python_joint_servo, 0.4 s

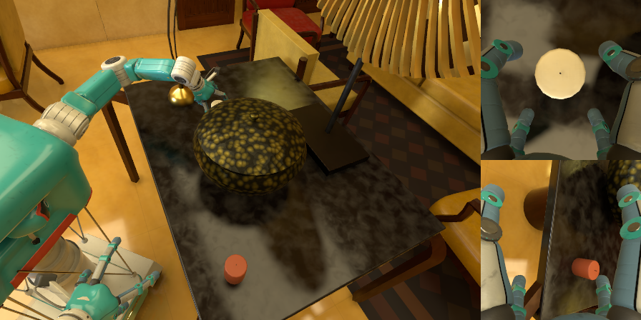R joints 73 35 -25 105 101 -85 58, 427 -19 193, -12 76 -64, 94 29 16, 126, tips 0 -73 123, 72 0 123, 0 72 123, -72 0 123. L joints -28 79 51 112 -119 90 12, 336 684 89, 33 45 -83, 91 7 40, 96, tips 0 55 123, 55 0 123, 0 -55 123, -55 0 123. Torso joints 267. Camera 667 -102 782, -15 61 -78, 94 34 8
right.servo_j([1.274, 0.618, -0.441, 1.825, 1.770, -1.486, 1.005])
right.gripper.move(0.126)
right.move_thumb(0.000, -0.073, 0.123)
right.move_index(0.072, 0.000, 0.123)
right.move_middle(0.000, 0.072, 0.123)
right.move_ring(-0.072, 0.000, 0.123)
left.servo_j([-0.488, 1.371, 0.886, 1.950, -2.081, 1.562, 0.209])
left.gripper.move(0.096)
left.move_thumb(0.000, 0.055, 0.123)
left.move_index(0.055, 0.000, 0.123)
left.move_middle(0.000, -0.055, 0.123)
left.move_ring(-0.055, 0.000, 0.123)
torso.move(0.267)

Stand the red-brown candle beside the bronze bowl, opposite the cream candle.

left.servo_j([-0.559, 1.223, 1.085, 2.139, -1.952, 1.657, 0.002])
left.gripper.move(0.092)
left.move_thumb(0.000, 0.053, 0.123)
left.move_index(0.053, 0.000, 0.123)
left.move_middle(0.000, -0.053, 0.123)
left.move_ring(-0.053, 0.000, 0.123)
